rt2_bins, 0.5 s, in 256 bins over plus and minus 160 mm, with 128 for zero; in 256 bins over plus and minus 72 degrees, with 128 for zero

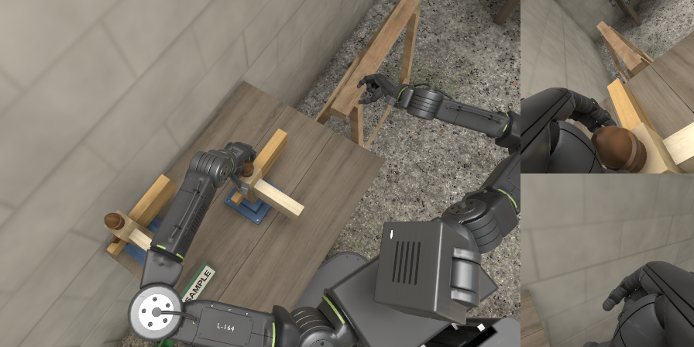R 522 -291 237, 42 49 -77, 85 -51 14, 23, tips 12 15 104, 13 64 105, 6 37 62, -8 33 55, -18 33 50. L 497 119 270, -1 1 -100, -50 86 1, 40, tips 12 -13 104, 21 -67 106, 5 -66 106, -8 -36 47, -18 -35 43. Base. Camera 142 232 1147, 33 -15 -93, -53 -85 -6

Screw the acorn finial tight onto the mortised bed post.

0 128 128 128 128 128 128 182 128 128 128 128 128 128 128 128 128 128 128 128 128 128 128 129 128 128 128 127 228 124 128 128 128 128 128 127 128 127 127 128 128 128 128 128 128 128 128 128
